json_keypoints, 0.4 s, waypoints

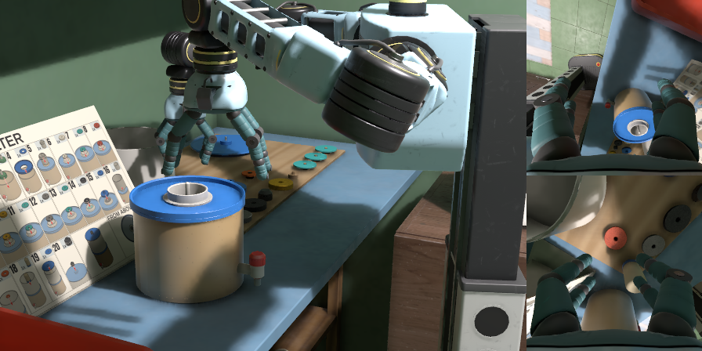R 462 -226 151, 0 1 -100, -97 -25 0, 57, tips 19 -37 131, 19 37 131, -19 37 131, -19 -37 131. L 329 284 297, 0 0 -100, 100 -5 0, 112, tips 18 66 131, 19 -66 131, -19 -66 131, -19 66 131. Base. Camera 182 1366 640, 7 -95 -31, -100 -8 1
{"right": {"points": [462.1, -226.6, 270.5, 499.3, -215.7, 150.5, 424.4, -235.4, 150.5], "thumb": [18.9, -36.8, 130.7], "index": [18.6, 36.8, 131.1], "middle": [-18.6, 36.5, 130.9], "ring": [-18.6, -36.5, 130.8]}, "left": {"points": [329.5, 284.3, 416.9, 394.9, 280.2, 296.8, 263.4, 287.3, 297.1], "thumb": [18.3, 65.9, 130.7], "index": [18.6, -66.2, 131.0], "middle": [-18.6, -66.2, 131.1], "ring": [-18.6, 65.9, 131.2]}, "base": [0.0, 0.0, 0.000]}

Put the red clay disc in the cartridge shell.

{"right": {"points": [462.1, -240.6, 141.8, 499.2, -230.6, 21.8, 424.5, -250.5, 21.9], "thumb": [18.9, -36.4, 130.7], "index": [18.6, 37.1, 131.1], "middle": [-18.6, 36.9, 130.9], "ring": [-18.6, -36.9, 130.9]}, "left": {"points": [329.8, 284.4, 416.7, 395.2, 280.5, 296.6, 263.7, 287.6, 296.9], "index": [18.6, -66.6, 131.1], "middle": [-18.6, -65.9, 131.2], "ring": [-18.6, 66.2, 131.5]}, "base": [-0.1, 0.2, 0.000]}
